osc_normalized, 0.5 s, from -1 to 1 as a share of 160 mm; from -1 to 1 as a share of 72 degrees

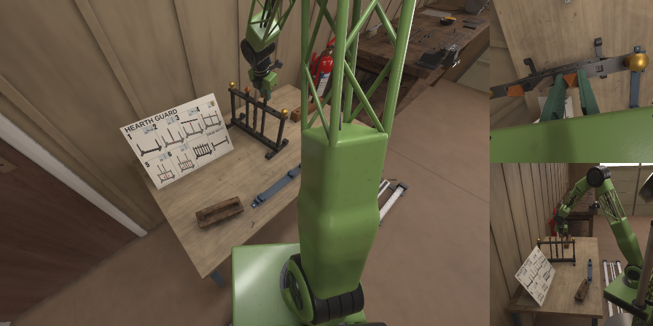R 762 51 1010, 22 -23 -95, -74 -67 -1, 21. Base. Camera 15 190 1487, 62 -4 -78, -6 -100 0

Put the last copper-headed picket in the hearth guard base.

[-0.001, 0.001, -0.101, 0.000, 0.000, 0.000, 1.00, 0.000, 0.000, 0.000]
